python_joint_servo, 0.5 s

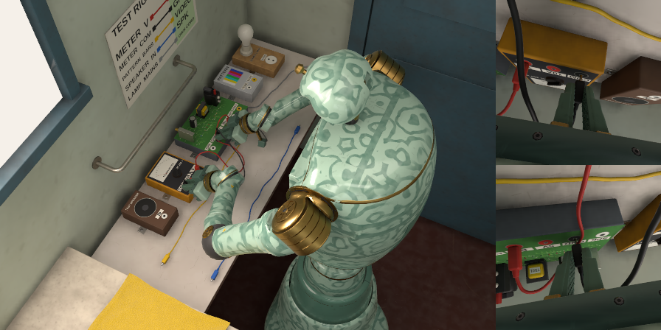R joints 31 39 -67 85 4 -37 76, 524 -207 72, 75 19 -64, -24 97 0, 12. L joints 45 8 -90 70 11 -74 116, 519 19 75, 77 1 -63, -2 100 0, 12. Torso joints 437. Base. Camera -170 820 1684, 28 -49 -82, -89 -46 -3
right.servo_j([0.546, 0.675, -1.165, 1.481, 0.071, -0.640, 1.332])
right.gripper.move(0.012)
left.servo_j([0.789, 0.142, -1.564, 1.225, 0.196, -1.297, 2.018])
left.gripper.move(0.012)
torso.move(0.437)
base.move(0.000, 0.000, 0.000)

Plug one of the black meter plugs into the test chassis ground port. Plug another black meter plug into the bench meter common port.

right.servo_j([0.551, 0.667, -1.176, 1.462, 0.084, -0.634, 1.323])
right.gripper.move(0.000)
left.servo_j([0.790, 0.136, -1.566, 1.204, 0.205, -1.277, 2.008])
left.gripper.move(0.000)
